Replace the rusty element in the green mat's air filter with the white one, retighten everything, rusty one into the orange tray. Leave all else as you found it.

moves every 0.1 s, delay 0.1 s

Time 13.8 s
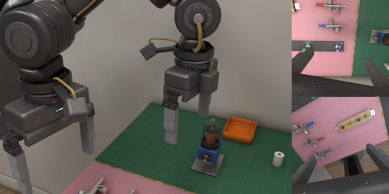C526 R470583344500600500440500420110e406490331 L525583375500600500560500580110e500506433

hold
R500498500 L500498500
R500493500e500494500 L500493500e500494500
R500487500e500486500 L500487500e500486500
R499480500e500479500 L499480500e500479500
R499475500e499477500 L499475500e499476500
R499471500e498476501 L499471500e498475499
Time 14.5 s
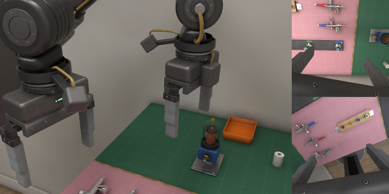C526 R471578344500600500440500420110e406485331 L525578375500600500560500580110e500501433

R500474500e498476501 L500473500e499476500
R500477500e500477500 L500477500e500477500
R500478500e501478500 L500479500e501478500
R500478500e500478500 L500478500e500478500
R500477500e500478500 L500477500e500478500
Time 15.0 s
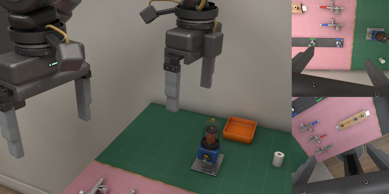C526 R470565344500600500440500420110e405474331 L525565375500600500560500580110e500489433

R500477500e500478500 L500477500e500477500
R500477500e500478500 L499478500e500478500
R500479500e500478500 L500479500e500478500
R500479500e500478500 L500478500e500478500
R500479500e500478500 L500479500e501479500
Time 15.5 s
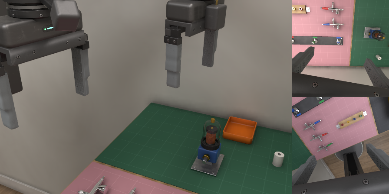C526 R470554344500600500440500420110e405463331 L525554375500600500560500580110e500478433

R500478500e500478500 L499478500e501478500
R499479500e501478499 L500479500e501479500
R499483500e502479499 L500483500e502480501
R500489500e502485499 L500489500e502486501
R500496500
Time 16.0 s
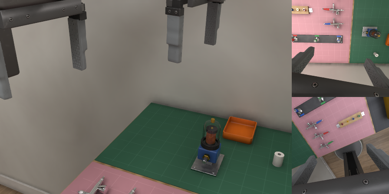C526 R470544344500600500440500420110e405452331 L525544375500600500560500580110e500467433

hold
L500500500
hold
hold
L501503503500522500462
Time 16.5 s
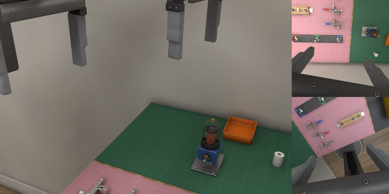C526 R471543344500600500440500420110e406450331 L525543375500600500560500580110e500466433

L504507507500544500500
L506513512500557500500
L508516516500558500500
L509520519500559500500e509508516
L510523522500559500500e513514519
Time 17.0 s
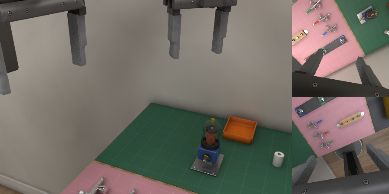C526 R470543344500600500440500420110e406450331 L527547379500600500597500524072e501466436

L511525523500560499500e515518521
L512525523500561499500e514517521
L511524522500560500500e514519520
L511525523500560500500e511517519
L511525523500560500500e511519519
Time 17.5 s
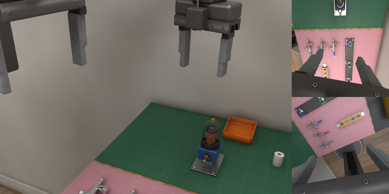C526 R471543344500600500440500420110e406450331 L532559390500600500570500429072e508474446

L511525523500561499500e510519519
L511524523500561499500e511521519
L511525523500562499500e510522519
L511525523500562500500e508520519
L511525523500561500500e507521518
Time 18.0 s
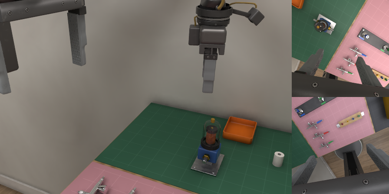C526 R470543344500600500440500420110e406450331 L538572402500600500474500403072e513484456

L511524523500560500500e506520517
L511524523500560499500e506522518
L511524522500560499500e505520516
L511524522500560499500e504520516
L510522520500560500500e503519514
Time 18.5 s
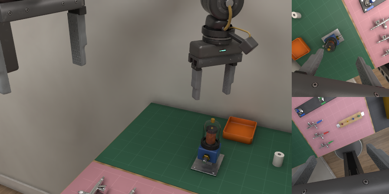C526 R470543344500600500440500420110e406450331 L543585413500600500404500473072e516494465

L509520518500559500500e503519513
L507515514500559499500
L505511510500554499500
L502505505501536499500
hold
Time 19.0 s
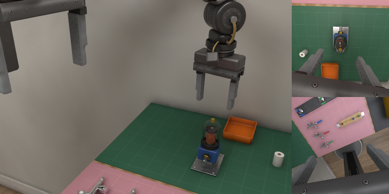C526 R471543344500600500440500420110e406450331 L547594422500600499425500566072e517501470

L499499499500503500500
L499500500
hold
L500505500500500500488
L500514500500501500500e503513500
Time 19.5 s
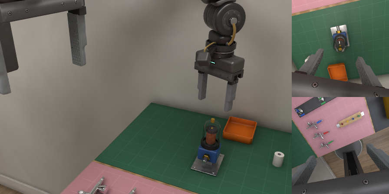C526 R470543344500600500440500420110e406450331 L547594422500600500435500576072e517501470

L500526500500504500500e505521499
L501538501500508500500
L501545501500510500500
L500546500500510500500
L500540499500508500500
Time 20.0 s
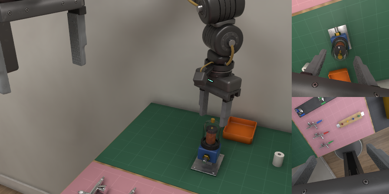C526 R470543344500600500440500420110e406450331 L548608422500600500442500582060e520510469

L499530499
L499518500
L499508501
hold
hold
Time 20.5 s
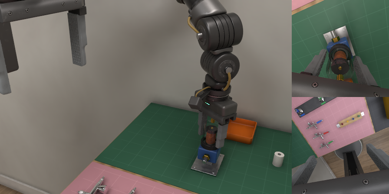C526 R471543344500600500440500420110e406450331 L548622422500600500448500585060e521518466

hold
L500500499500501500473
hold
hold
hold
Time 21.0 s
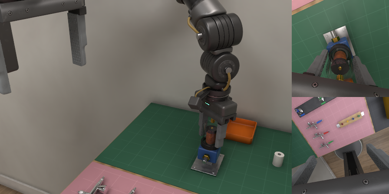C526 R470543344500600500440500420110e406450331 L548622422500600500449500586048e521518466

hold
hold
L500499501500495500500
L500499500500475500500
L500499500500451500500
L500499500500438500500e500515510
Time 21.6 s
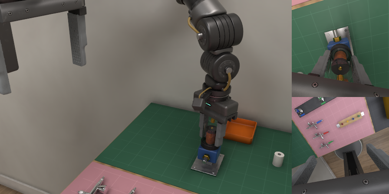C526 R471543344500600500440500420110e406450331 L548622422500600500432500574044e521518466

L500499500500435500500
L500499500500434500500
L500499500500434500500
Re500501500 L500499500500435500500e499504503
L500499500500435500500
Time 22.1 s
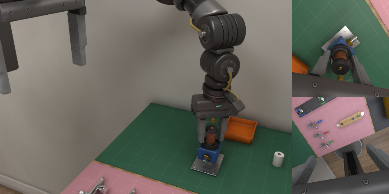C526 R470543344500600500440500420110e406450331 L548622422500600500404500471044e521525469

L500499500500435500500
L500499500500434500500e498505503
L500499500500434500500
L500499500500435500500
L500499500500434500500
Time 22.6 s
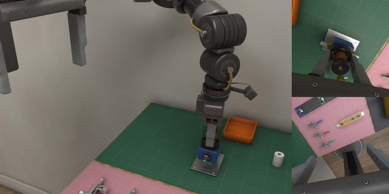C526 R470543344500600500440500420110e406450331 L548622422500600500484500401044e520527470

L500499500500434500500e499506502
L500499500500435500500
L500499500500435500500
L500499500499435500500e500503502
L500499500499435500500e501496500
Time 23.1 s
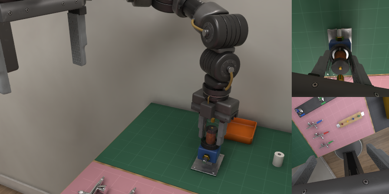C526 R471543344500600500440500420110e406450331 L548622422500600500582500443044e520531471

L500499500500435500500
L500499500500435500500e499500501
L500499500499435500500e500499502
L500499500500434500500e500496500
L500499500500435500500
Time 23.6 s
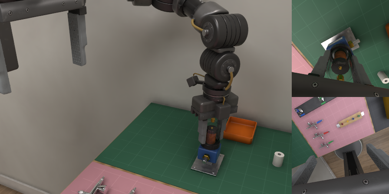C526 R470543344500600500440500420110e406450330 L548622422500600500587500549044e520531471

R500499500 L500499500500434500500
L500499500500435500500
L500499500500438500500e498504503
L500499500500459500500
hold
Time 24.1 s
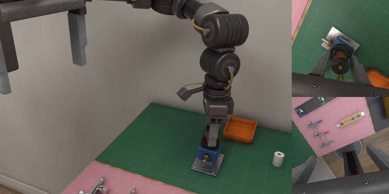C526 R471543344500600500440500420110e406450331 L548621422500600500499500600044e520533471

L500499500500497500500
hold
hold
L500499500500500500511
hold
hold
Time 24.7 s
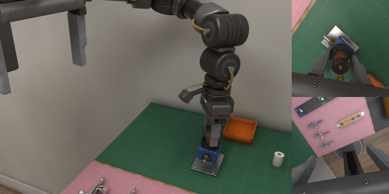C526 R470543344500600500440500420110e406450330 L548621422500600500492500600054e520533471

hold
L499500500500513500500
L499500500500537500500
L500500500500556500500e500487499
L500499500500564500500
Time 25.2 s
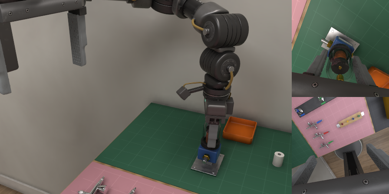C526 R470543344500600500440500420110e406450330 L548621422500600500523500597055e520533471

L500499500500566500500e501487497
L499499500500566500500
L500500500500565500500
L500500500500565500500e502491497
L500500500500564500500
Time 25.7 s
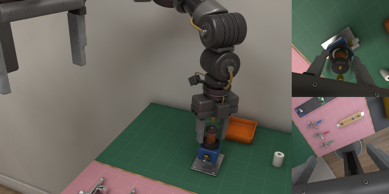C526 R470543344500600500440500420110e406450331 L548621422500600500598500522055e520527470

L500499500500565499500
L499499499500565499500
L499499500500566500500
L500500500500566500500
L500500500500566500500
